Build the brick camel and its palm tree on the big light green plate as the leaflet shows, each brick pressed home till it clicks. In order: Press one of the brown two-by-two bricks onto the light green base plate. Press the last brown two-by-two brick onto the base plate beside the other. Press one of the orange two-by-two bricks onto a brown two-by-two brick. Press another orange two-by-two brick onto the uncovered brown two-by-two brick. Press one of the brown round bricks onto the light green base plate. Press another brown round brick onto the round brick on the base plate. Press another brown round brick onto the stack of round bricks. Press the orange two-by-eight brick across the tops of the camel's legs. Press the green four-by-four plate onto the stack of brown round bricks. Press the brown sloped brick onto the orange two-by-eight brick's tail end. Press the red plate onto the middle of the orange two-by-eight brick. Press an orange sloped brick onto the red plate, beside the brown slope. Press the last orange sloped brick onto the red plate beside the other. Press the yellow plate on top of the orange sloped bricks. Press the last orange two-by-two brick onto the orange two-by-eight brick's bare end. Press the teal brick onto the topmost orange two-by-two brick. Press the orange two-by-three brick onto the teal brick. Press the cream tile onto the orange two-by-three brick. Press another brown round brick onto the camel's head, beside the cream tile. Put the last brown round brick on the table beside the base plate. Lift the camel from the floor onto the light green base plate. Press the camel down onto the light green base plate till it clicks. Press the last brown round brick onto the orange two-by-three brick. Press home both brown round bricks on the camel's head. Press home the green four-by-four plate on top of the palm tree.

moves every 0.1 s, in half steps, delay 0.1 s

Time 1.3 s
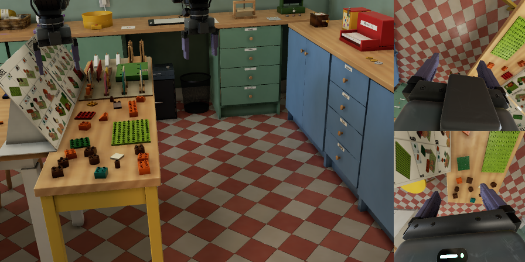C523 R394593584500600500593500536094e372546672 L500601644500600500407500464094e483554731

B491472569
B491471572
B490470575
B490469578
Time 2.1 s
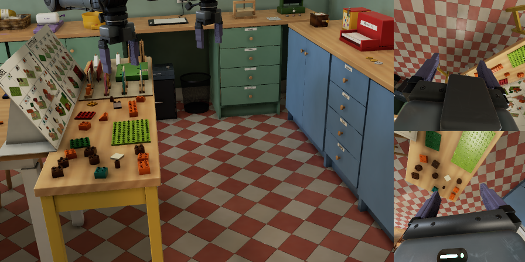C523 R442593586500600500567500575094e381546654 L508601688500600500433500425094e454554757

B490467581
B490467580
B490468579
B490469577
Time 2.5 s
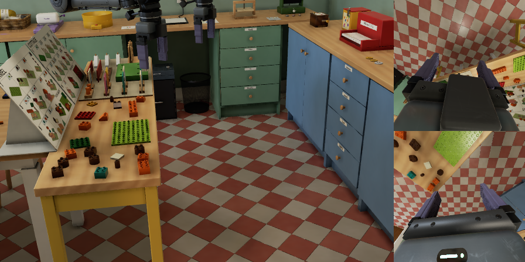C523 R465593596500600500546500589094e389546647 L504601711500600500454500411094e434554764

B490470575
B490471571
B491472568
B491474564
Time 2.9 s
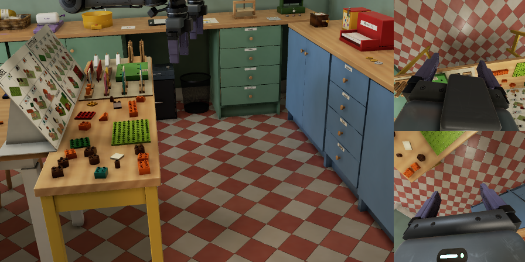C523 R484593610500600500524500597094e398546642 L495601731500600500476500403094e415554767

B492476559
B493478554
B493480549
B493483544
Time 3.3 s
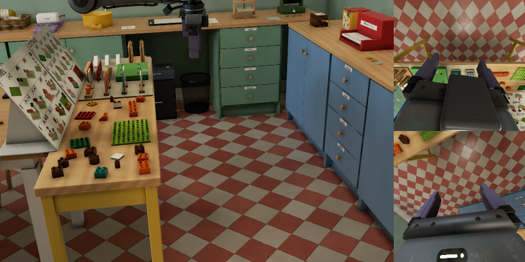C523 R497593625500600500505500600094e408546639 L485601745500600500495500400094e396554765

B494485538
B496487532
B497490525
B497493518
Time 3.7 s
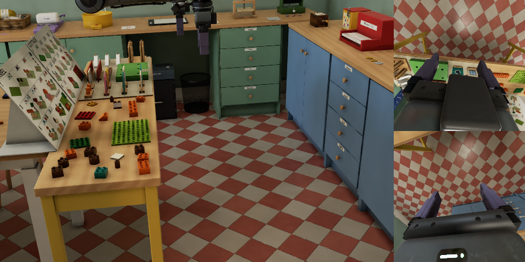C523 R502593633500600500495500600094e412546639 L478601752500600500505500400094e389554763

B498496512
hold
hold
hold
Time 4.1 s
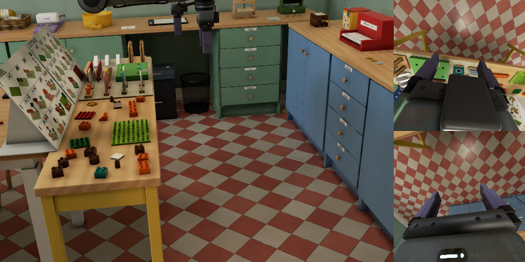C523 R504593636500600500492500600094e414546639 L476601754500600500508500400094e386554762

hold
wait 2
R500502500 L500502500
R500512500e500512500 L500512500e500512500
R500528500e500528500 L500528500e500528500
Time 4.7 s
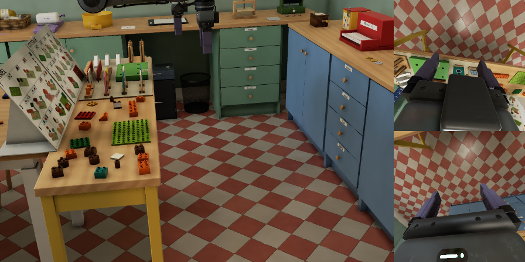C523 R504593635500600500492500600094e414546639 L476601754500600500508500400094e386554762

R500540500e500538500 L500540500e500538500
R500548500e500540500 L500548500e500540500
R500548500e500540500 L500548500e499540499
R500542500e500540500 L500542500e499540499
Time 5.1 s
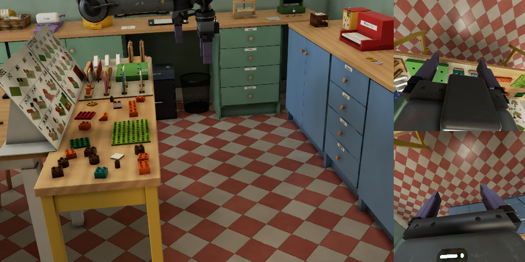C523 R504603636500600500492500600094e414553639 L476611754500600500508500400094e386561762

R500538500e500540500 L500540500e500540500
R500540500e500540500 L500540500e500540500
R500540500e500540500 L500538500e500540500
R500538500e500540500 L500538500e500540500
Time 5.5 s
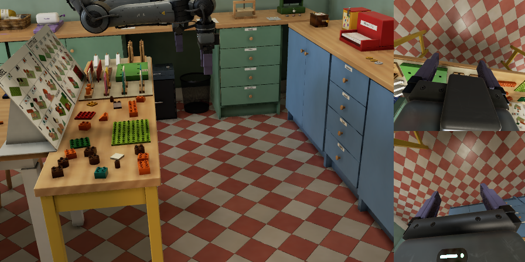C523 R504614635500600500492500600094e414565639 L476621754500600500508500400094e386573762

R500534500e500540500 L500536500e500540500
R500526500e500540500 L500526500e501540501
R500512500e500524500 L500512500e501524501
hold
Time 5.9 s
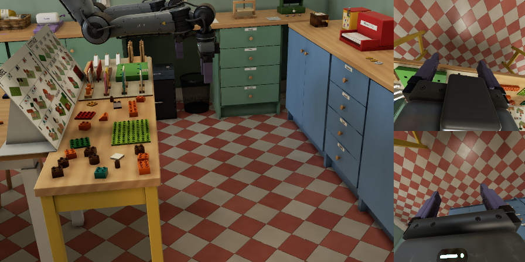C523 R503619635500600500492500600094e413573639 L476627754500600500508500400094e386580762

hold
hold
hold
R500502500
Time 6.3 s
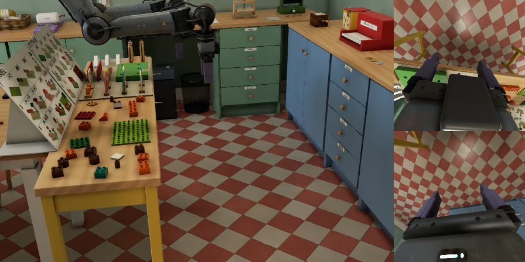C523 R504619635500600500492500600094e414572639 L476627754500600500508500400094e386580762

R501500499499498499500
R506494491497494497500
R508486483493490496500
R514478474489484492500
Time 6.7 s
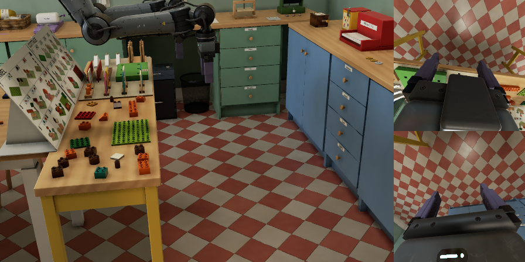C523 R504618634501600498489502599094e413572638 L476627754500600500508500400094e386580762

R520472469483476489500
R521466465479470487500
R524458462474464486500
R524452465470458485500
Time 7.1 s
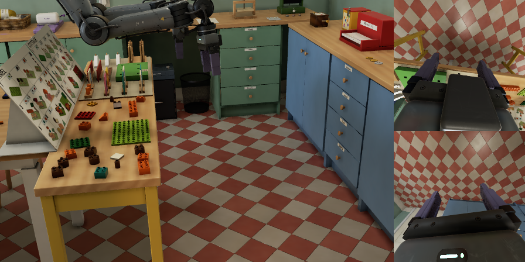C523 R509610626514598483467521592094e413572629 L476627754500600500508500400094e386580762

R522448469466452486500
R518446473460444489500
R515446482458438492500
R508450491455436495500
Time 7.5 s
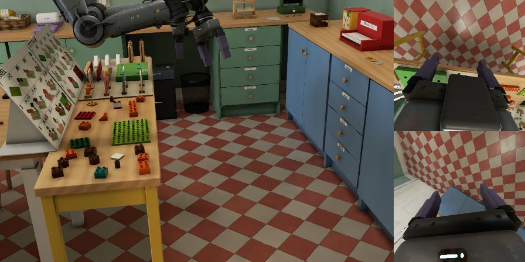C523 R514597620534587465436549560094e410570615 L476627754500600500508500400094e386580762

R501460499452436497500
R497472500455440497500
R497486494462450493500e473466420
R497502486473460487500e467462420
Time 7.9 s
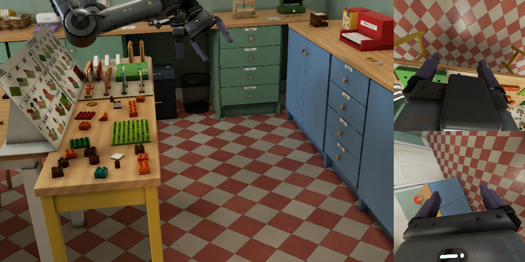C523 R514591620552574458423562513094e408564602 L476627754500600500508500400094e386580762

R490516479480464483500e464448411
R483524475490470487500e467440417
R474534475499472493500e469436424
R462546476504472499500e467432428
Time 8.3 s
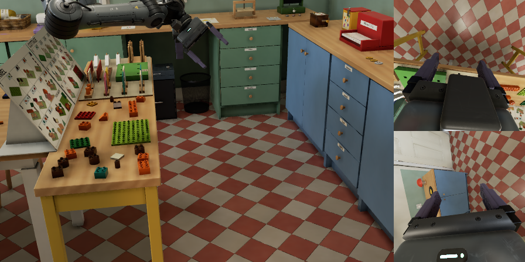C523 R511595615569563465429569485094e401553584 L476627754500600500508500400094e386580762

R442556473506474506500e464428434
R425562468509476514500e464422439
R409564461511480520500e466416446
R397562454511484525500e467414453
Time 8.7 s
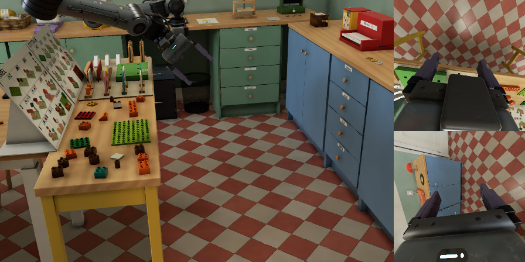C523 R494609608569570483428564474094e392532566 L476627754500600500508500400094e386580762

R384558447513490530500e470414462
R375550444514496534500e473416470
R368542440513500535500e473416476
R367532438511504537500
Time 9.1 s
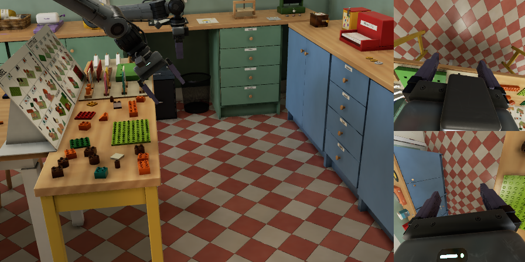C523 R466621595550586494415548476094e385513559 L476627754500600500508500400094e386580762

R368520440511508537500
R371510443510512535500
R378500447509514534500
R387494452507516530500e483442500
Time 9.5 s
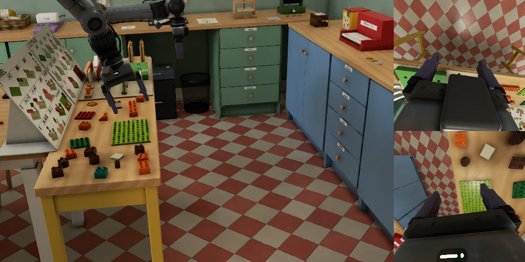C523 R440623584528596497405527485094e382500557 L476627754500600500508500400094e386580762

R399488459504516527500e482450502
R414486465504514524500
R425486471504512521500
R440486478503512517500
